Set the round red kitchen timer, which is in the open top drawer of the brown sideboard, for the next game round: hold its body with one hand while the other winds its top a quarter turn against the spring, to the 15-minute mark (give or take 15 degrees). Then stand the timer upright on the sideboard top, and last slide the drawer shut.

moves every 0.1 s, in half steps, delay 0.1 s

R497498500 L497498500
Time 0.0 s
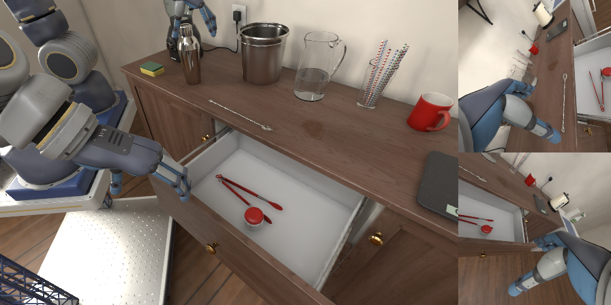C544 R470570302500600500600500507081t513490603i518589604m503590605r489590602e397477343 L477554415500600500400500494080t513510603i518411604m503411605r489410602e376477414

R502502501503500500500 L503504492500502500500
R508506499510502497500 L511514478500506500500
R515512496518504496500 L522528459500512500500
R524516495525506496500 L531542443500516500500
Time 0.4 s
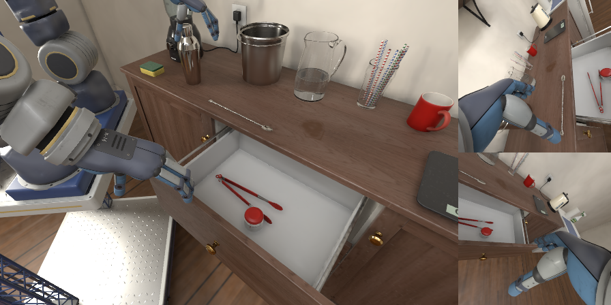C544 R471572302501600505600499505081t513490603i518589604m503590605r489590602e398477341 L479556412500600500400500497080t513510603i518411604m503411605r489410602e378477414

R529520494532508496500 L538550431500520500500
R531524495536508494500 L542556424498522499500
R531526495535508493500 L545558421498522499500
R532526493535508493500 L545558421500522500500
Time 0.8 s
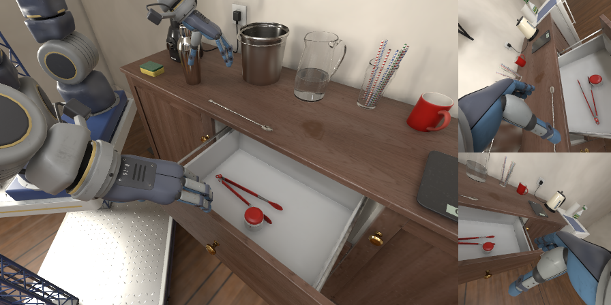C544 R478577301505595529600495499081t513490603i518589604m503590605r489590602e406479329 L488568396500600500401500512080t513510603i518411604m503411605r489410602e394476414

R534526495536508494500 L543556420501522498500
R534526495536508494500 L543556420500522497500
R532524496535508493500 L543558420498524499500
R532526496535508493500 L543558423500522500500
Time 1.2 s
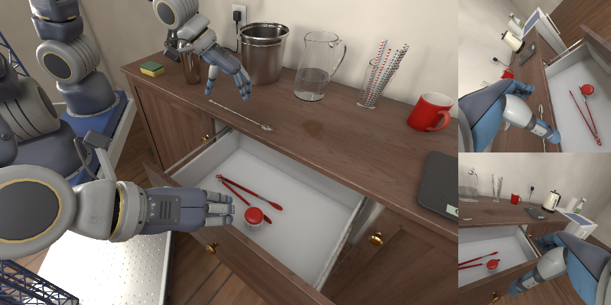C544 R486582301512584554599492491081t513490603i518589604m503590605r489590602e414486314 L499581378500600500404500529080t513510603i518411604m503411605r489410602e414481410

R532526496535508493500 L542560424500522500500
R532526496536508494500 L540564428498522499500
R532526496536508494500 L537572435498520499500
R532528496535508493500 L533578440498518499500
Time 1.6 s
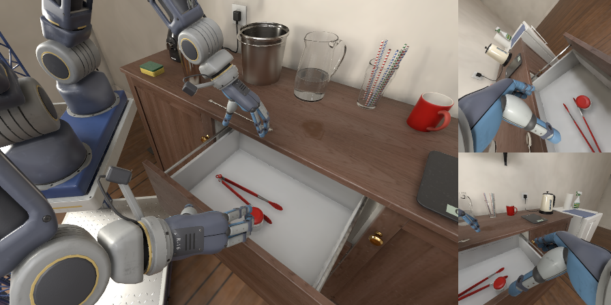C544 R494588301518565573598491483081t513490603i518589604m503590605r489590602e421496301 L509596362500600500411500545080t513510603i518411604m503411605r489410602e433490403

R531528498535508493500 L528586448500516500500
R531528498536508494500 L522592456500514500500
R531528498536508494500 L515598466498510499500
R533528499535508493500 L509602474500508497500
